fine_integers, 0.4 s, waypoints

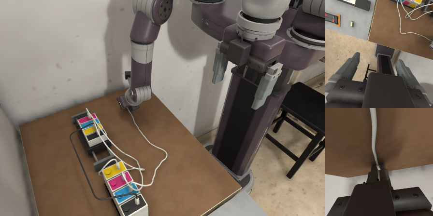R 387 -276 18, -5 -67 -74, 100 -8 1, 10. L 353 189 373, 0 0 -100, 1 -100 0, 94. Camera 709 386 662, -46 -57 -68, -79 61 1
38743,-27644,1849,18692,17192,-7185,968,35284,18868,37284,31391,164,52,9400

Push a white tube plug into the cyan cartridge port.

38918,-27685,1680,18740,17206,-7075,0,35343,18880,37266,31393,164,47,9400
